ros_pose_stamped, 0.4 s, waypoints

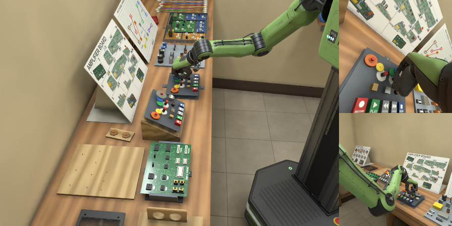R 471 -466 37, -17 -19 -97, 70 -71 1, 0, tips 17 40 104, 20 51 105, 7 44 64, -10 42 56. Base. Camera 984 701 894, -27 -72 -64, -93 38 -2
pose: {position: {x: 0.4711, y: -0.4660, z: 0.0370}, orientation: {x: 0.917, y: 0.377, z: -0.115, w: 0.054}}
gripper: {position: 0.0000}
thumb: {thumb_x: 0.0169, thumb_y: 0.0400, thumb_z: 0.1038}
index: {index_x: 0.0196, index_y: 0.0508, index_z: 0.1051}
middle: {middle_x: 0.0066, middle_y: 0.0440, middle_z: 0.0637}
ring: {ring_x: -0.0100, ring_y: 0.0420, ring_z: 0.0563}
base: {forward: 0.0000, left: 0.0000, turn_left: 0.000}

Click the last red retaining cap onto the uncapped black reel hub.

pose: {position: {x: 0.4648, y: -0.4695, z: 0.0188}, orientation: {x: 0.915, y: 0.383, z: -0.119, w: 0.048}}
gripper: {position: 0.0003}
thumb: {thumb_x: 0.0182, thumb_y: 0.0468, thumb_z: 0.1020}
index: {index_x: 0.0203, index_y: 0.0449, index_z: 0.1038}
middle: {middle_x: 0.0066, middle_y: 0.0445, middle_z: 0.0631}
ring: {ring_x: -0.0100, ring_y: 0.0428, ring_z: 0.0557}
